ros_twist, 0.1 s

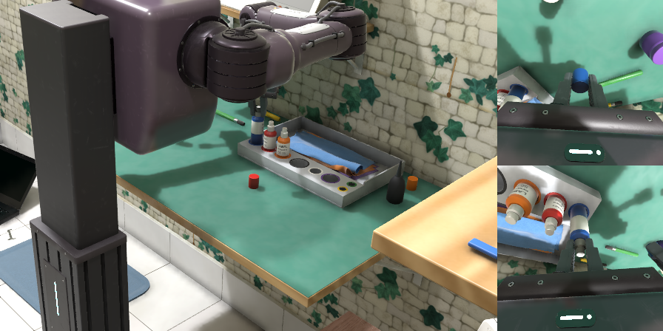R 506 128 126, 33 18 -93, -49 87 0, 16. L 495 300 94, 22 -13 -97, 51 86 0, 24. Base. Camera -694 -990 852, 64 61 -48, 71 -71 5

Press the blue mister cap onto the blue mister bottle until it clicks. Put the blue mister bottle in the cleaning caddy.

right_twist: {linear: {x: -0.005, y: 0.000, z: -0.003}, angular: {x: 0.00, y: 0.00, z: 0.00}}
right_gripper: {position: 0.000}
left_twist: {linear: {x: 0.000, y: 0.000, z: 0.000}, angular: {x: 0.00, y: 0.00, z: 0.00}}
left_gripper: {position: 0.000}
cmd_vel: {linear: {x: 0.000, y: 0.000}, angular: {z: 0.00}}
